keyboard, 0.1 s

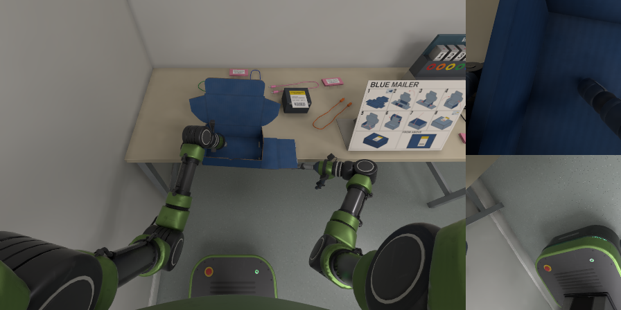R 326 824 402, -38 91 19, 81 42 -40, 126, tips 0 -76 145, 12 74 147, -12 74 147. L -102 749 520, -23 86 46, 97 21 9, 59, tips 0 38 145, 12 -38 146, -12 -37 147. Base. Head 0 58. Camera 1577, 0 85 53, 100 0 0

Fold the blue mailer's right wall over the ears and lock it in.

R> r14 x1 L> z6
